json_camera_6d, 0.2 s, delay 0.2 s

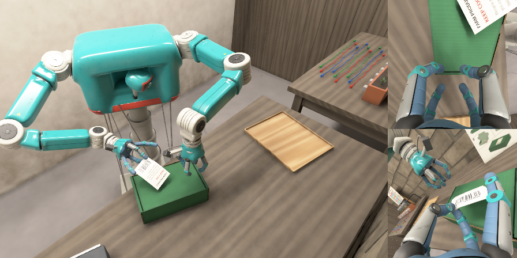R -182 108 981, 91 35 -23, -10 71 70, 0, tips 0 -2 121, 76 0 122, 0 8 121, -75 0 122. L -5 137 938, 1 75 67, -93 -24 28, 42, tips 0 27 123, 28 0 123, 0 -29 123, -27 0 123. Base. Camera 1676, -2 -74 -67
{"right": {"position": [-0.182, 0.108, 0.981], "rotation": [-0.411, 0.608, -0.679, -0.096, 0.712, 0.695], "gripper": 0.000, "thumb": [0.000, -0.002, 0.121], "index": [0.076, 0.000, 0.122], "middle": [0.000, 0.008, 0.121], "ring": [-0.075, 0.000, 0.122]}, "left": {"position": [-0.005, 0.137, 0.938], "rotation": [-0.371, 0.621, -0.690, -0.929, -0.243, 0.280], "gripper": 0.042, "thumb": [0.000, 0.027, 0.123], "index": [0.028, 0.000, 0.123], "middle": [0.000, -0.029, 0.123], "ring": [-0.027, 0.000, 0.123]}, "base": [0.000, 0.000, 0.000]}

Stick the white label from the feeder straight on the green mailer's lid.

{"right": {"position": [-0.157, 0.103, 0.970], "rotation": [-0.588, 0.549, -0.594, -0.008, 0.730, 0.683], "gripper": 0.000, "thumb": [0.000, 0.002, 0.119], "index": [0.076, 0.000, 0.121], "middle": [0.000, 0.004, 0.119], "ring": [-0.077, 0.000, 0.122]}, "left": {"position": [0.010, 0.126, 0.907], "rotation": [-0.370, 0.622, -0.690, -0.929, -0.242, 0.280], "gripper": 0.040, "thumb": [0.000, 0.027, 0.123], "index": [0.027, 0.000, 0.123], "middle": [0.000, -0.027, 0.123], "ring": [-0.026, 0.000, 0.123]}, "base": [0.000, 0.000, 0.000]}
